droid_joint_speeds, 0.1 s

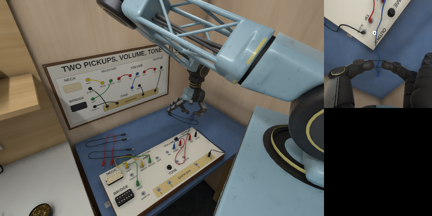R joints 1 73 -55 116 -91 -52 56, 459 -395 130, 1 0 -100, 98 22 1, 18, tips 0 -22 157, 30 123 158, 0 19 160, -30 125 157. Torso joints 779. Base. Camera 182 341 724, 44 -68 -59, -84 -55 2

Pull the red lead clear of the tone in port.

[-0.31, -0.09, 0.04, 0.43, 0.26, 0.08, -0.11, 0.88, 0.000, 0.000, 0.000, 0.000, 0.000, 0.000, 0.000, 0.000, 0.000, 0.000, 0.000, 0.000, -0.011, 0.000, 0.000, 0.00]
